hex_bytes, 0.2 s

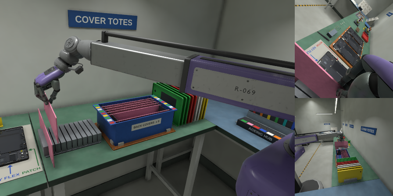R -347 340 711, -7 99 10, -84 0 -55, 0, tips 15 41 121, 23 54 121, 7 54 122, -8 28 65, -17 31 56. Base. Camera 539, 3 38 92, 100 -9 0

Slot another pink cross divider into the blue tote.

8076AE6AF82B7FF949FFF800800800800800800800800800800800800800800800800800800
